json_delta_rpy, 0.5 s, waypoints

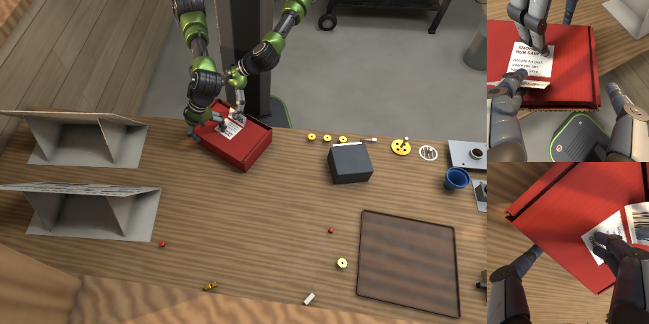R 498 -223 82, -3 19 -98, -23 95 20, 77, tips 0 -47 146, 12 47 146, -12 46 146. L 401 -160 97, 45 -52 -72, -76 -65 0, 119, tips 0 69 146, 12 -67 147, -12 -67 147. Base. Camera 1211 -173 1057, -51 4 -86, 16 99 -4

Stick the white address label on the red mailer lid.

{"right": {"position": {"x": -5.2, "y": 0.6, "z": -23.0}, "rotation": {"roll": -4.3, "pitch": 0.0, "yaw": -0.5}, "grip": 0.49, "thumb": {"thumb_x": 0.0, "thumb_y": 0.1, "thumb_z": 0.1}, "index": {"index_x": 0.0, "index_y": -11.6, "index_z": 2.1}, "middle": {"middle_x": 0.0, "middle_y": -3.8, "middle_z": 2.1}}, "left": {"position": {"x": 6.1, "y": -3.8, "z": 10.1}, "rotation": {"roll": -7.6, "pitch": -6.7, "yaw": 0.4}, "thumb": {"thumb_x": 0.0, "thumb_y": -0.1, "thumb_z": 0.1}, "middle": {"middle_x": 0.0, "middle_y": -0.1, "middle_z": 0.0}}, "base": {"forward": 0.1, "left": 0.0, "turn_left": 0.0}}
